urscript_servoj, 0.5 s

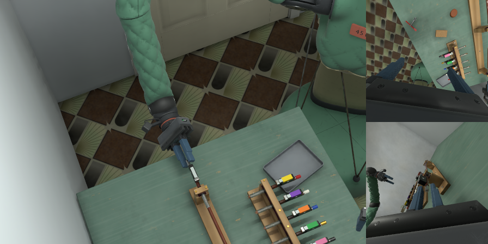R joints -32 129 -24 125 -89 -68 48, 621 -457 78, 79 62 0, 41 -52 -75, 19. L joints 111 32 -93 94 108 -97 62, 789 77 316, 0 0 -100, 0 -100 0, 110. Torso joints 554. Camera 1332 -171 1693, -45 -18 -87, -27 96 -6
servoj([-0.5646, 2.2530, -0.4149, 2.1793, -1.5616, -1.1827, 0.8445]) # right
rq_move(210) # right
servoj([1.9381, 0.5626, -1.6146, 1.6324, 1.8856, -1.6998, 1.0840]) # left
rq_move(0) # left
set_torso([0.554])

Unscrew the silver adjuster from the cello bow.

servoj([-0.5577, 2.2466, -0.4137, 2.1812, -1.5615, -1.1702, 1.9438]) # right
